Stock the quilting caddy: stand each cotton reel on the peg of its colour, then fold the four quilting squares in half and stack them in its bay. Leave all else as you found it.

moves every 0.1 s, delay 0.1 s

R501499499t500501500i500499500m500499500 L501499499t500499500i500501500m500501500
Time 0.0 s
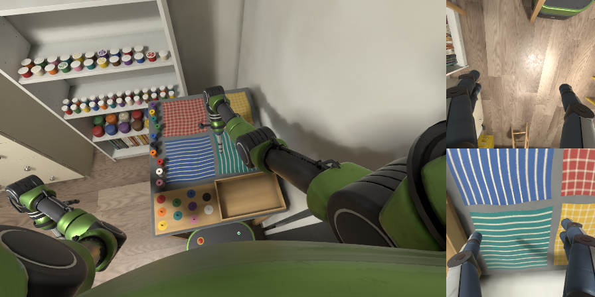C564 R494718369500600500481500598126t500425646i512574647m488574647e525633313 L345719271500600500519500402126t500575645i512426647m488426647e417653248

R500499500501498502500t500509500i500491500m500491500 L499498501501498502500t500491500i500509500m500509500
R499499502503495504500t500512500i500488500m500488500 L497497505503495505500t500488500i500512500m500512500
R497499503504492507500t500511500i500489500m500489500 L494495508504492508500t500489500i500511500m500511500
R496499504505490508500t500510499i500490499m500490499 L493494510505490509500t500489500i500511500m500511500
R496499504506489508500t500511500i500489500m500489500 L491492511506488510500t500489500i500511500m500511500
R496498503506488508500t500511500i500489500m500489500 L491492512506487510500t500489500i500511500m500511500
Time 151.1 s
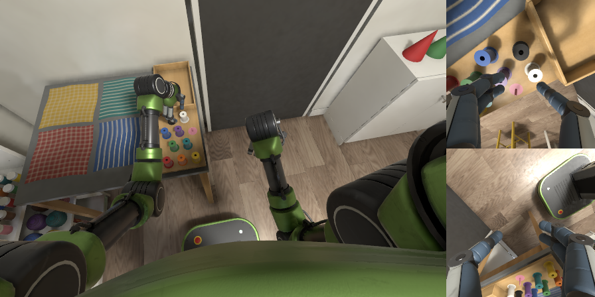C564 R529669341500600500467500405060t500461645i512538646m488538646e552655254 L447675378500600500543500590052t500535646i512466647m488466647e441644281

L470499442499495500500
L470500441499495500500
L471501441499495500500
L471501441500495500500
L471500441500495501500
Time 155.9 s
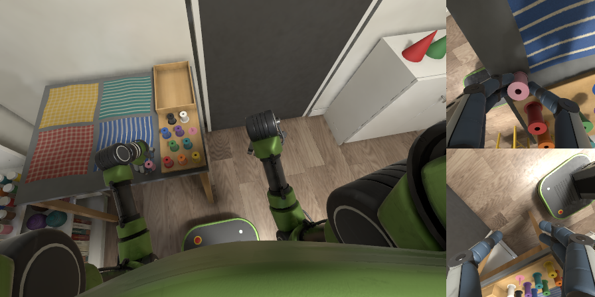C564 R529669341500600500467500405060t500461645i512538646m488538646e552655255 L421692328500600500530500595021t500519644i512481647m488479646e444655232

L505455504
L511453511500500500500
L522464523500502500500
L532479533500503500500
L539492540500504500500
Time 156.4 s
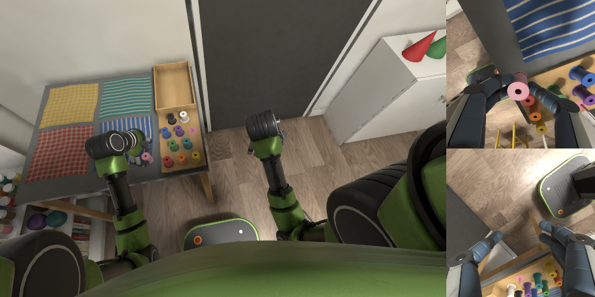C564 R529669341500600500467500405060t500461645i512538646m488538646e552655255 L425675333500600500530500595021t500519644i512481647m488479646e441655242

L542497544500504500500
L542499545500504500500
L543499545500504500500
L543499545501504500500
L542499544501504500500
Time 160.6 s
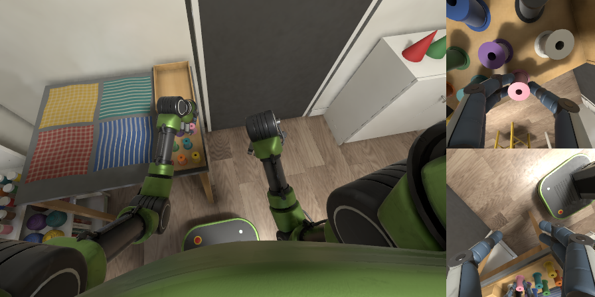C564 R529669341500600500467500405060t500461645i512538646m488538646e552655255 L462691373500600500542500591021t500519645i512482646m488480646e445649272

hold
hold
hold
hold
Lt500489497i500510497m500510497
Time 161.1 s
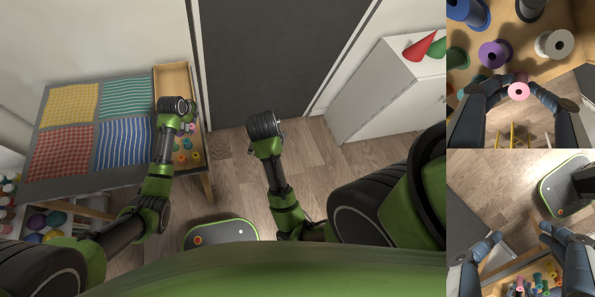C564 R529669341500600500467500405060t500461645i512538646m488538646e552655254 L462691373500600500542500591021t500519645i512482646m488480646e445649272

Lt500498499i500503499m500502499
Lt500501500i500499500m500499500
Lt500502500i500497500m500497500
Lt500503500i500496500m500496500
Lt500505500i500493500m500495500
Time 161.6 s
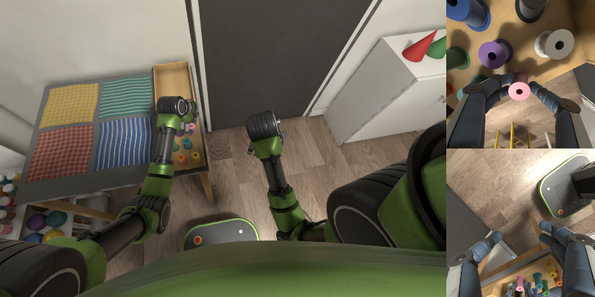C564 R529669341500600500467500405060t500461645i512538646m488538646e552655254 L462691373500600500542500591026t500522645i512480646m488478646e445649272

Lt500513500i500486500m500487500
Li500488500m500490500
hold
hold
hold
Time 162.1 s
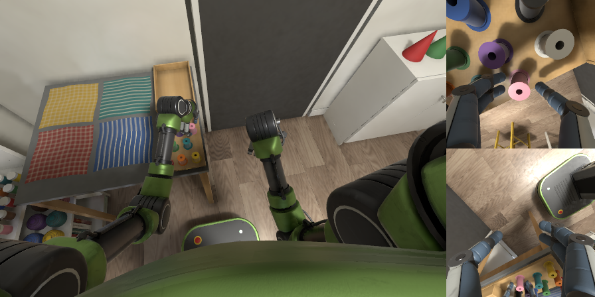C564 R529669341500600500467500405060t500461645i512538646m488538646e552655254 L462691373500600500542500591050t500534645i512467647m488467646e445649272

hold
L500493499
L500485499
L500474499
L499465499
L498456498
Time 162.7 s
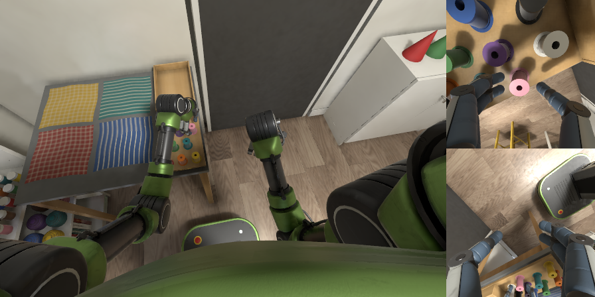C564 R529669341500600500467500405060t500461645i512538646m488538646e552655254 L462687373500600500542500591052t500535645i512466647m488466646e445649272

L495450494
L487452486500503500500
L479457477500506500500
L471466469500508500500
L467472464499509501500
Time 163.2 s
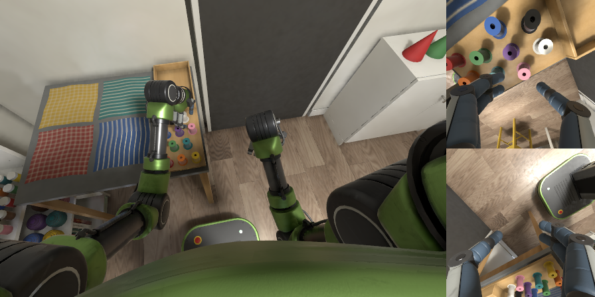C564 R529669341500600500467500405060t500461645i512538646m488538646e552655254 L459669369500600501545499590052t500535645i512466647m488466646e444648274

L464475462499509501500
L464476462499509501500
L466479464500508500500
L470481467500507500500
L476485473499506500500
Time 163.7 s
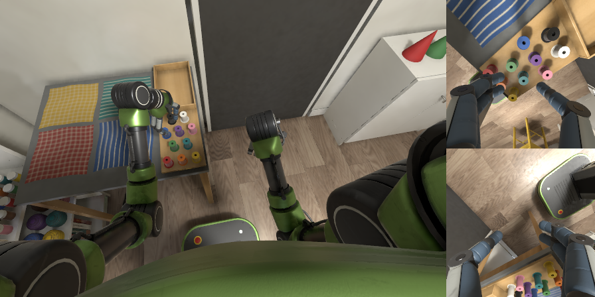C564 R529669341500600500467500405060t500461645i512538646m488538646e552655255 L445658355500600501555500583052t500535645i512466647m488466646e440650268

L482489480499505500500
L490493488
L495496494
hold
hold
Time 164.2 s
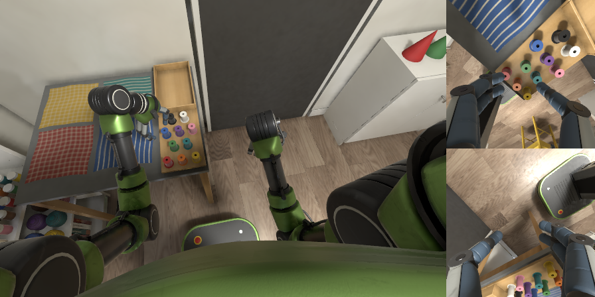C564 R529669341500600500467500405060t500461645i512538646m488538646e552655255 L438654348500600500560500580052t500535645i512466647m488466646e438651266

hold
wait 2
L500500499501501501500
L500499500502503502500
L499499500503506503500
L499499501504508504500
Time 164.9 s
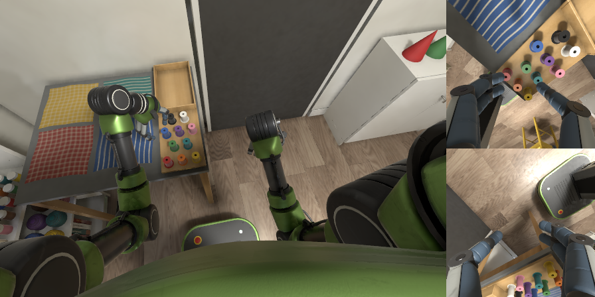C564 R529669341500600500467500405060t500461645i512538646m488538646e552655255 L438654348499600501562500579052t500535645i512466647m488466646e438651265

L498499501505510506500
L498498502506513507500
L498497503506515508500
L499497504507517509500
L499496505509519510500
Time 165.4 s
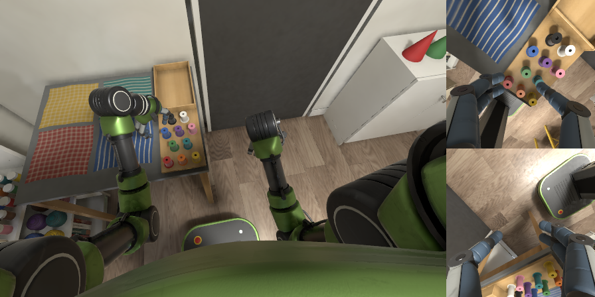C564 R529669341500600500467500405060t500461645i512538646m488538646e552655255 L437654349491599509574501567052t500535645i512466647m488466646e438651265

L500495506510521511500
L500493508511523512500
L501492509512525512500
L502490511514527513500
L504489512515528515500
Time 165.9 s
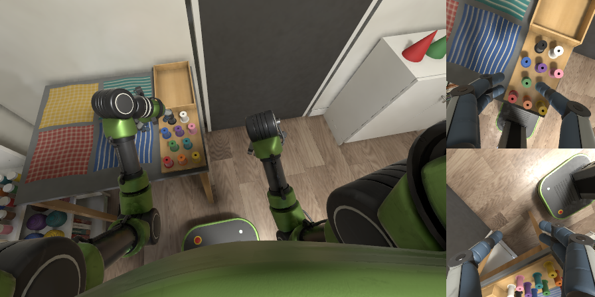C564 R529669341500600500467500405060t500461645i512538646m488538646e552655255 L437651353480593530592507538052t500535645i512466647m488466646e439652263

L505487514516529516500
L507486515517530517500
L508484516518531518500
L509483517519532519500
L509481517519532521500
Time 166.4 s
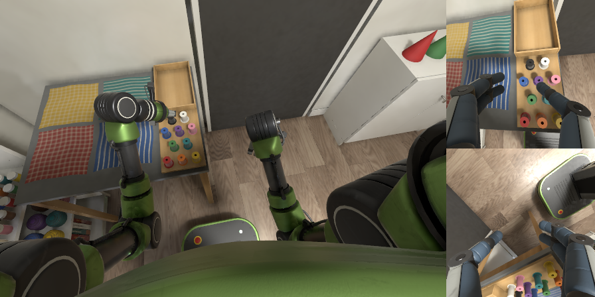C564 R529669341500600500467500405060t500461645i512538646m488538646e552655255 L439646360478579557597523505052t500535645i512466647m488466646e440652261

L509480518520532522500
L510479518520532524500
L510479517520532525500
L510479516520532527500
L510481515520532528500
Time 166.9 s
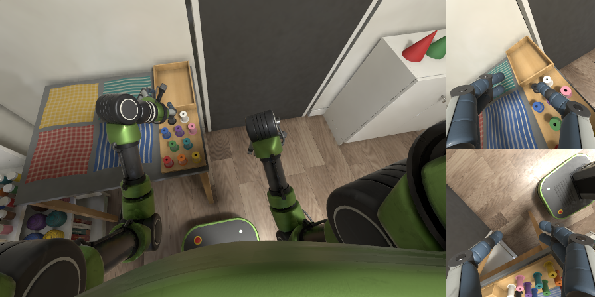C564 R529669341500600500467500405060t500461645i512538646m488538646e552655255 L443637368488554583579555475052t500535645i512466647m488466646e440653260

L511482514520532530500
L512485512519531531500
L513487509518532532500
L514490506516532533500
L514493503515532534500
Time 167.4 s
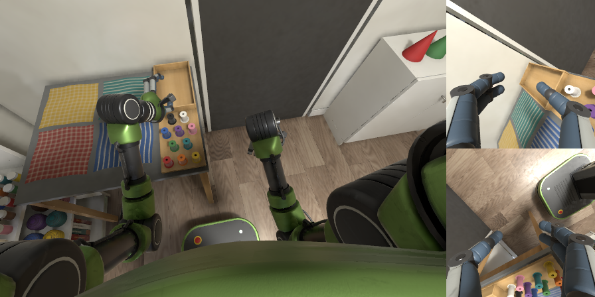C564 R529669341500600500467500405060t500461645i512538646m488538646e552655255 L448630374511530595534588468052t500535645i512466647m488466646e440653260

L514497500513533535500
L514501497512533535500
L513506494510533535500
L512510491509533535500
L509513489508533535500
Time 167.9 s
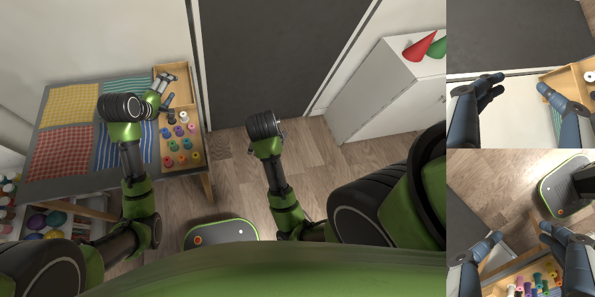C564 R529669341500600500467500405060t500461645i512538646m488538646e552655255 L454630374541527587476595482052t500535645i512466647m488466646e440652261

L507516487506533535500
L503518485504533535500
L499520484503532534500
L496522483502531534500
L492523482500530533500
